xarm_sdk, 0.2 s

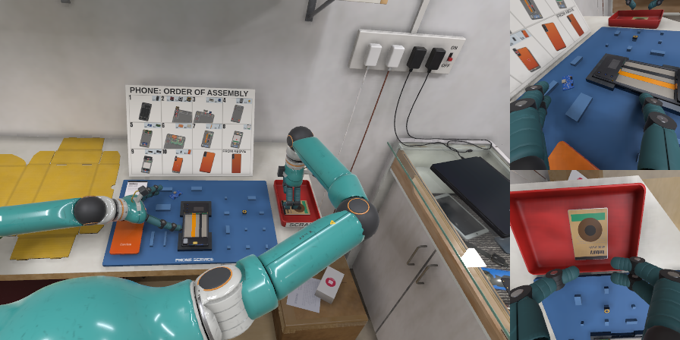R 491 -498 54, 0 -1 -100, -100 9 0, 41, tips 0 -30 131, 12 28 132, -12 28 132. L 503 -125 36, 42 -76 -49, -91 -39 -17, 126, tips 0 75 145, 12 -74 147, -12 -74 147. Base. Camera -247 -166 849, 73 -21 -65, -19 -98 11
right.set_servo_cartesian([491.5, -497.7, 54.0, 179.8, -0.6, -95.2])
right.set_gripper_position(274)
right.move_thumb(0.0, -29.6, 131.4)
right.move_index(11.5, 28.1, 131.7)
right.move_middle(-11.5, 28.3, 131.6)
left.set_servo_cartesian([502.6, -125.4, 36.5, -161.2, -58.5, -83.0])
left.set_gripper_position(850)
left.move_thumb(0.0, 75.1, 145.4)
left.move_index(11.5, -74.0, 146.6)
left.move_middle(-11.5, -74.0, 146.6)
base.move(0.0, 0.0, 0.0)

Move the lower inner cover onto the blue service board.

right.set_servo_cartesian([477.2, -455.3, 58.0, 179.6, -0.5, -95.2])
right.set_gripper_position(221)
right.move_thumb(0.0, -26.9, 129.8)
right.move_index(11.5, 23.3, 130.9)
right.move_middle(-11.5, 23.3, 130.8)
left.set_servo_cartesian([502.1, -129.9, 33.0, -159.8, -58.2, -83.3])
left.move_thumb(0.0, 76.4, 145.3)
base.move(-0.2, -0.1, 0.0)
